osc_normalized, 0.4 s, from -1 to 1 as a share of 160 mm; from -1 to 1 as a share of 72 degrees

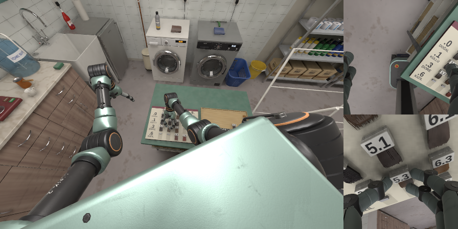R 444 -151 39, -37 23 -90, -75 -64 14, 21, tips 0 -21 146, 12 21 147, -12 14 146. L 615 92 251, 0 0 -100, 0 -100 0, 126, tips 0 75 145, 12 -74 147, -12 -74 147. Base. Head -24 60. Camera 116 -28 829, 45 -20 -87, -41 -91 0

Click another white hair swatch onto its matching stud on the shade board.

[-0.010, -0.007, 0.071, 0.000, 0.000, 0.000, 0.47, 0.000, -0.024, 0.001, 0.000, 0.018, 0.002, 0.000, 0.050, 0.006, 0.000, 0.000, 0.000, 0.000, 0.000, 0.000, -1.00, 0.000, 0.000, 0.000, 0.000, 0.000, 0.000, 0.000, 0.000, 0.000, 0.000, 0.000, 0.000, 0.000, 0.000]
